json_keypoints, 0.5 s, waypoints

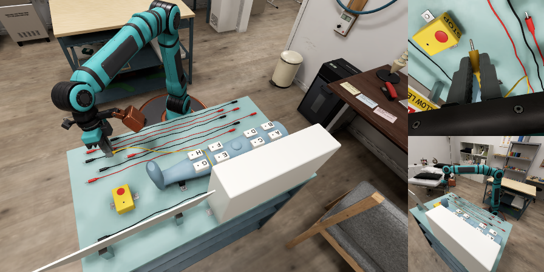R 403 -585 1007, 29 4 -96, -78 59 -21, 11. Base. Camera 899 -668 1651, -40 47 -79, 69 72 7
{"arm": {"points": [369.0, -589.6, 1121.8, 415.2, -593.9, 1010.1, 391.3, -576.0, 1003.7]}, "base": [0.0, 0.0, 0.000]}

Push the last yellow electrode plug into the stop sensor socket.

{"arm": {"points": [370.9, -712.5, 1059.1, 453.0, -679.2, 977.4, 441.3, -663.2, 974.7]}}
